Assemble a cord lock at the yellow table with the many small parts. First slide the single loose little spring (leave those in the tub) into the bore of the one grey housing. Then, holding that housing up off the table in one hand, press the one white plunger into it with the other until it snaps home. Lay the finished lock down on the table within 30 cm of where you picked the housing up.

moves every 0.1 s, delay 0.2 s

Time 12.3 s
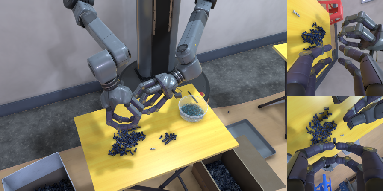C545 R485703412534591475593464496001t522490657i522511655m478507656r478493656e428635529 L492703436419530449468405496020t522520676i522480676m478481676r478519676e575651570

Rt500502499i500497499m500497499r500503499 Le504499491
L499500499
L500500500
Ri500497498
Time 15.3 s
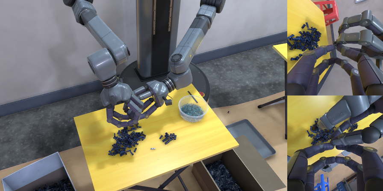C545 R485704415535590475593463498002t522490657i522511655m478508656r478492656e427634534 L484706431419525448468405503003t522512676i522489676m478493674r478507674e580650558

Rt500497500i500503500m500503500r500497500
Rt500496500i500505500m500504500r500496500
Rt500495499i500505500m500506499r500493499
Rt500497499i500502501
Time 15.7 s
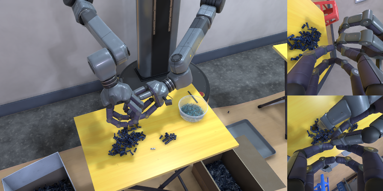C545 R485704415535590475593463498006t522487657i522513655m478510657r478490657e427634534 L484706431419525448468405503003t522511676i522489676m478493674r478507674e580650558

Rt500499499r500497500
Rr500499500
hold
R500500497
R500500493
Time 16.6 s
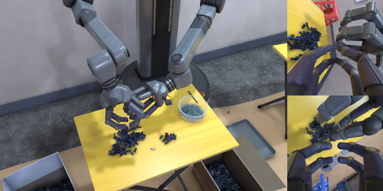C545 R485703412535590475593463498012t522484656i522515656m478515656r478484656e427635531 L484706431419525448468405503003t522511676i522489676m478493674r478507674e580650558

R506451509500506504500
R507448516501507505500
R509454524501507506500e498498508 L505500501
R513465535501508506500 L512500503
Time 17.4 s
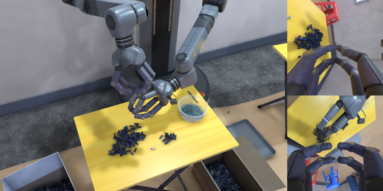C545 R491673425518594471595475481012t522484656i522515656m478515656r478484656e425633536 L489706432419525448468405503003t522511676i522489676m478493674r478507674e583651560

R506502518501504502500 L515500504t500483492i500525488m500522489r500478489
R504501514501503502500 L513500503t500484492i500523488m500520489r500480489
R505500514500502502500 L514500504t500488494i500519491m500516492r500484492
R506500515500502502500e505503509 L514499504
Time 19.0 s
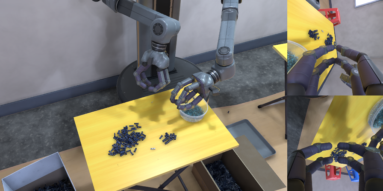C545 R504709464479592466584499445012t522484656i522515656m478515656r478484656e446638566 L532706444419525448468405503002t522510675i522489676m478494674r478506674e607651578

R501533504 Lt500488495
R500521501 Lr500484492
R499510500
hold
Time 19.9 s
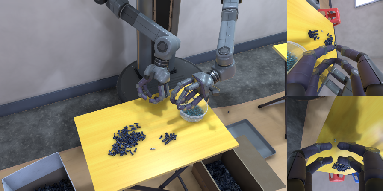C545 R505727466475591466581500441012t522484656i522515656m478515656r478484656e451641565 L532706444419525448468405503003t522511676i522489676m478493675r478507675e607651578

R500509500
R500506500
R500505500
hold
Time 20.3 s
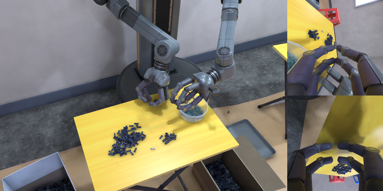C545 R505732466475591466581500441012t522484656i522515656m478515656r478484656e451642564 L532706444419525448468405503003t522511676i522489676m478493675r478507675e607651578

hold
Rt500504500i500496500m500496500r500504500
R500501500m500495500r500505500
Rt500504500i500496500r500505500
Rt500503501i500496501m500495500r500505500
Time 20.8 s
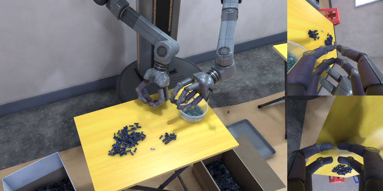C545 R505733466475591466581500441010t522485655i522514655m478515656r478485656e451642563 L532706444419525448468405503003t522511676i522489676m478493675r478507675e607651578

Rt500503501i500496501m500495500r500505500
Rt500503501i500496501m500495500r500505500
Rt500504500i500496500
Rt500500499i500498499m500498498r500502498
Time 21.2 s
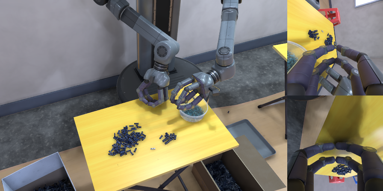C545 R505732466475591466581500441000t522490656i522509656m478509656r478491656e451642563 L532706444419525448468405503003t522511676i522489676m478493675r478507675e607651578

Rt500502498i500495497m500495496r500505496
hold
Rr500505497
Rm500495498
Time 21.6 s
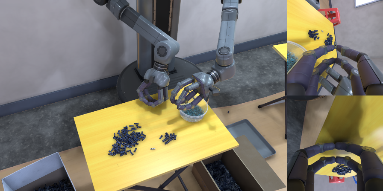C545 R505732466476591466581500441000t522491656i522508656m478508656r478492656e451642563 L532706444419525448468405503003t522511676i522489676m478493675r478507675e607651578

R499500501
R499498501
R500496500i500496498m500496498r500504498
R500493500499500500500t500502500i500497499m500497499r500503499
R500492500
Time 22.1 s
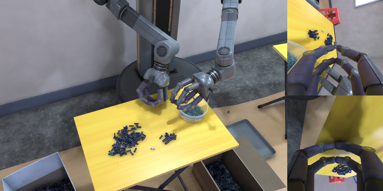C545 R504732466475591466581500441000t522491656i522508656m478507656r478492656e451642564 L532706444419525448468405503003t522511676i522489676m478493675r478507675e607651578

R500491500t500501499
R500491500t500502498r500504498
R500491500
Rt500502499
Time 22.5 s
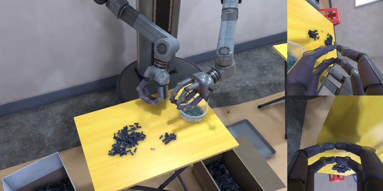C545 R505729466476591465581499441000t522491656i522508656m478508656r478492656e451641564 L532706444419525448468405503003t522511676i522489676m478493675r478507675e607651578

hold
R500500500
hold
R500498500 L500499500499501500500
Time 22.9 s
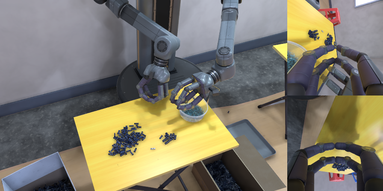C545 R504727466475591466581500441000t522491656i522508656m478508656r478492656e450641565 L532706444419525448468405503003t522511676i522489676m478493675r478507675e607651578

R500491500 L498493498496503499500
R500482499500501498500 L495487495492505498500
R500471494500502491500 L492480491486509497500
R500463488500504483500 L491474489480514496500
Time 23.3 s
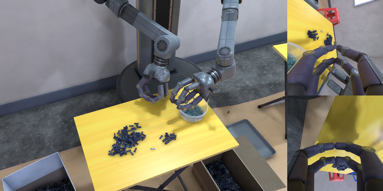C545 R505725466475591465581500441000t522491656i522508656m478508656r478492656e450641565 L532704444418524449468405506003t522511676i522489676m478493675r478507675e607651577

R499461484501505477500 L491472488474516495500t500486494i501521490m500518491r500482491
R500463482502506474500 L491472488470517496500t500483492i501525487m500522488r500478488
R500465483503506474500 L491473488469516497500t500480490i501528484m500525485r500475485
R500467483505506474500 L492474488468515499500t500478489i501532482m500529483r500471483
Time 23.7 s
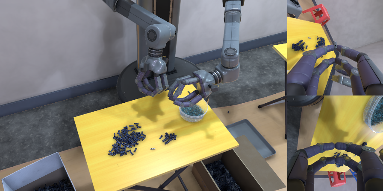C545 R505711462495594467576482437000t522491656i522508656m478508656r478492656e446637570 L528694440410516459467414539003t522511676i522489676m478493675r478507675e607650569

R500470484506506474500 L491476489467514500500t500476487i501536479m500532480r500468480
R500472485507506474500i500496498m500496498 L491475488467513501500t500473485i501539476m500535477r500465477
R500473486508505474500m500495498r500505498 L491474488467512502500i501539476
R500473485509505474500t500503498i500495497m500495497r500505497 L490473488467511504500i501539476
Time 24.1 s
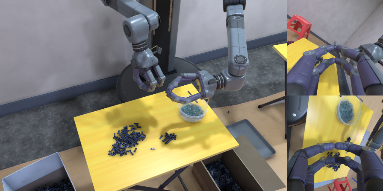C545 R506696454529591471557459429000t522491656i522508656m478508656r478492656e443634572 L523682435403502476479444580002t522511675i522489676m478494674r478506674e603649554

R500474485511504474500r500506497 L489472488469509505500
R501475485512503475500m500495497 L490473488473507505500
R501474485513502475500 L492478491481505504500
R501474486514502475500e511515475 L494483493488503503500
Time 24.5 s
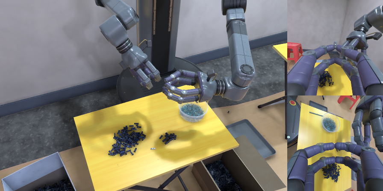C545 R507684448560577479534452419000t522491656i522508656m478507656r478492656e444636568 L519670431401488494495489599002t522510675i522489675m478494674r478506674e597643537

R501474485514501476500e512515472 L497491496494502502500t500476487i501536478m500532480r500468480
R502473484515500477500 L499497499t500482491i501528485m500525487r500475487
R502471483516498477500 L500500500t500488494i501520490m500517492r500483492
R502469483516497477500 Lt500489495i501519491m500515493r500485493
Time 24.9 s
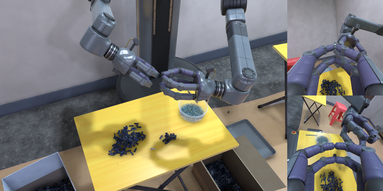C545 R508671442584554489514460410000t522491656i522508656m478507656r478493656e448643558 L516662428402483503501510600002t522510675i522489675m478494674r478506674e594638528

R503466481516497478500 Lt500488495i501519491
R504466479515496480500 Li501519491r500484492
R507481481512496484500
R509498486508497490500
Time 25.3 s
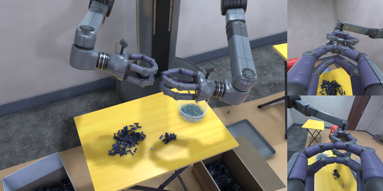C545 R509657435597524502507479402000t522491656i522508656m478507656r478493656e451647542 L516662428402483503501510600003t522511676i522489676m478493675r478507675e594638528

R509508493504499495500
R506511498t500502499i500496498m500496498r500504498
R503508500i500497498
hold
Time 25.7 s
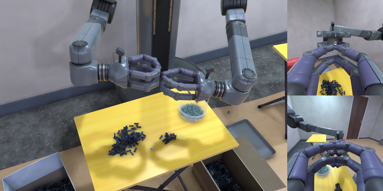C545 R513652429599506508509491401000t522491656i522508656m478507656r478493656e453648532 L516662428402483503501509600003t522511676i522489676m478493675r478507675e594638528

hold
hold
R501502500
R501504500500500499500
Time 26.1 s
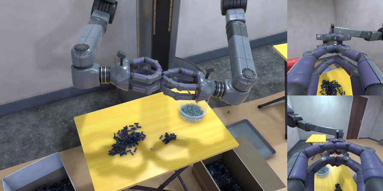C545 R513655428600506508508491401000t522491656i522508656m478507656r478492656e454648532 L516662428402483503501509600003t522511676i522489676m478493675r478507675e594638528

R501503500
hold
R500500500
R500500500
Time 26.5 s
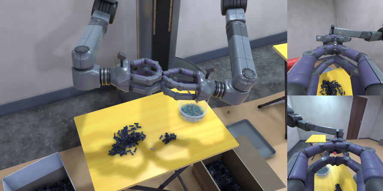C545 R514656428600505508508491401000t522491656i522508656m478507656r478492656e455649532 L516662428402483503501509600003t522511676i522489676m478493675r478507675e594638528

hold
hold
R500500500
hold
R501501500
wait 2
R500501500
hold
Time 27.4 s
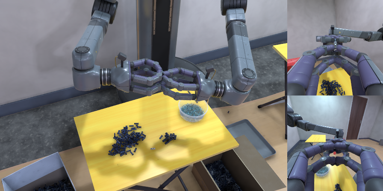C545 R514656428600505508508491401000t522491656i522508656m478507656r478492656e455649532 L516662428402483503501509600003t522511676i522489676m478493675r478507675e594638528

Lt500487494i501518491m500516492
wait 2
Rt500501499i500499499m500499499r500501499
Rt500500499i500501500m500501500r500499500
Rt500492501i500508500m500508500r500492500
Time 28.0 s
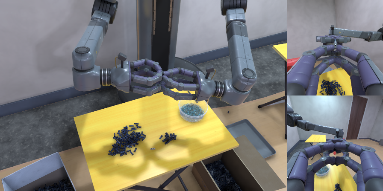C545 R514656428600505508508491401000t522491656i522508656m478507656r478492656e455649532 L516662428402483503501509600003t522511676i522489676m478493675r478507675e594638528

Rt500493501
Rt500495500
Rm500503500
hold
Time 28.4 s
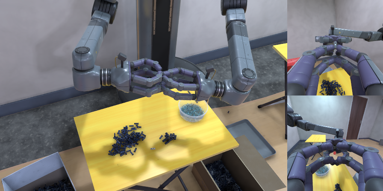C545 R514656428600505508508491401011t522484657i522515656m478514656r478486656e455649532 L516662428402483503501509600003t522511676i522489676m478493675r478507675e594638528

hold
R498499500
R493498499
R486498498500500501500
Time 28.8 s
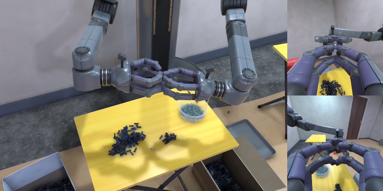C545 R514656428600505508508491401013t522484656i522516656m478516656r478484656e455649532 L516662428402483503501509600003t522511676i522489676m478493675r478507675e594638528

R480499496500500503500
R482511492500500508500 L504500502
R491530487501500515500 L510500504
R501542485501501521500 L519500507
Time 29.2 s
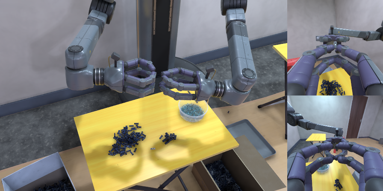C545 R507657427599509507508491401013t522484656i522516656m478516656r478484656e452648531 L516662428402483503501509600003t522511676i522489676m478493675r478507675e594638528

R506543485500502524500 L527499510
R508540486500502525500 L528500511499500500500e517505513
R508538487500502526500 L522500509e514503510
R507537487500502527500 L513499505i501519491
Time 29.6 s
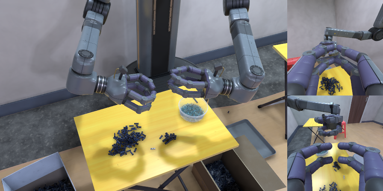C545 R507675420592538507510495401013t522484656i522516656m478516656r478484656e447645525 L525662432401483503501509600003t522511676i522489676m478493675r478507675e598640532

R507536487500503526500e498497487 L506500502i501519491
R508536487499503526500e502498486 Li501518491
R509538487499503526500 L500500500i501518491
R509540486499503526500 Li501518491
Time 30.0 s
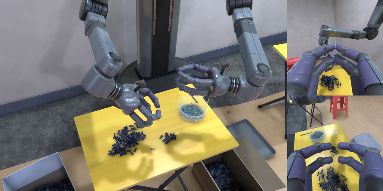C545 R510693415571570505508500400013t522484656i522516656m478516656r478484656e444643519 L530662433401483503501510599003t522511676i522489676m478493675r478507675e602641535

R509544486498504525500 Li501519491
R509546487498503523500 Li501519491
R509546490499503519500 Li501519491
R506540493499502513500 Li501518491
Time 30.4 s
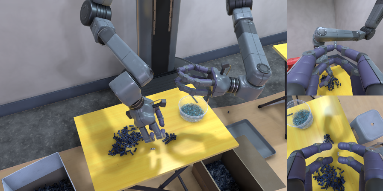C545 R512712408541591502504501400013t522484656i522516656m478516656r478484656e448643510 L530662433401483503501510599003t522511676i522489676m478493675r478507675e602641535

R503530497499501506500 Li501518491
R501518500 Li501518491
R500508501 Li501519491
Li501519491
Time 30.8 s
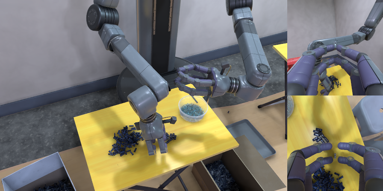C545 R514727406526597501502501400013t522484656i522516656m478516656r478484656e456643503 L530662433401483503501510599003t522511675i522489675m478493675r478507675e602641535

Li501519491
Li501518491
R500502501 Li501518491
R500508501 Li501518491
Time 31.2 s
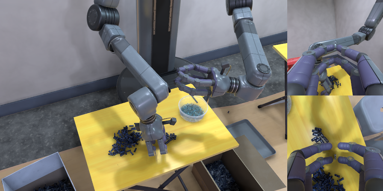C545 R514728406526597501502500400013t522484656i522516656m478516656r478484656e456643503 L530662433401483503501510599003t522511675i522489675m478493675r478507675e602641535

R500511500 Li501519491
R501510500 Li501519491
R501507500499499500500 Li501518491
R500506500 Li501518491
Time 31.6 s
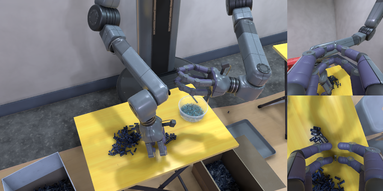C545 R513732406526597501501500400013t522484656i522516656m478516656r478484656e457644503 L530662433401483503501510599003t522511675i522489675m478493675r478507675e602641535

R500504500 Li501518491
Li501518491
Li501519491
Rr500499500 Li501519491
